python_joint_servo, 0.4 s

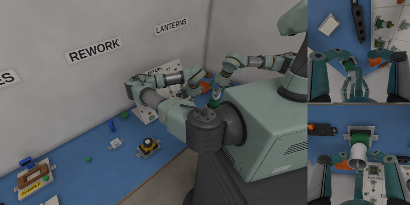R joints 77 34 -79 115 -151 113 135, 503 -121 125, 28 5 -96, 6 100 6, 43, tips 0 -31 146, 26 14 146, -25 13 145. L joints 84 29 -88 123 -151 103 103, 480 55 136, 39 -14 -91, 71 67 20, 46, tips 0 31 132, 26 -15 133, -27 -15 132. Torso joints 361. Base. Camera -207 374 717, 77 -10 -63, -21 -97 -10
right.servo_j([1.344, 0.595, -1.372, 2.008, -2.628, 1.966, 2.354])
right.gripper.move(0.043)
right.move_thumb(0.000, -0.031, 0.146)
right.move_index(0.026, 0.014, 0.146)
right.move_middle(-0.025, 0.013, 0.145)
left.servo_j([1.458, 0.505, -1.545, 2.147, -2.644, 1.793, 1.805])
left.gripper.move(0.046)
left.move_thumb(0.000, 0.031, 0.132)
left.move_index(0.026, -0.015, 0.133)
left.move_middle(-0.027, -0.015, 0.132)
torso.move(0.361)
base.move(0.000, 0.000, 0.000)

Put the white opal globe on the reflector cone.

right.servo_j([1.319, 0.596, -1.379, 2.006, -2.646, 1.948, 2.361])
right.gripper.move(0.028)
right.move_thumb(0.000, -0.018, 0.142)
right.move_index(0.012, 0.004, 0.140)
right.move_middle(-0.014, 0.004, 0.140)
left.move_index(0.027, -0.015, 0.133)
